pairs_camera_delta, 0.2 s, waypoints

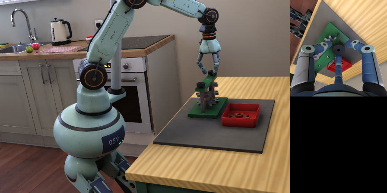R 308 -119 1575, 13 94 31, 96 -3 -28, 43, tips 0 -30 147, 26 15 147, -25 15 146. Base. Camera 587, -12 -94 -31

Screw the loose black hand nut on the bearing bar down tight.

position x=+0 y=+0 z=+0 rotation rx=-3.6 ry=-27.3 rz=-9.1 grip=+1 thumb thumb_x=+0 thumb_y=+0 thumb_z=+0 index index_x=+0 index_y=+0 index_z=+0 middle middle_x=+1 middle_y=-1 middle_z=+0
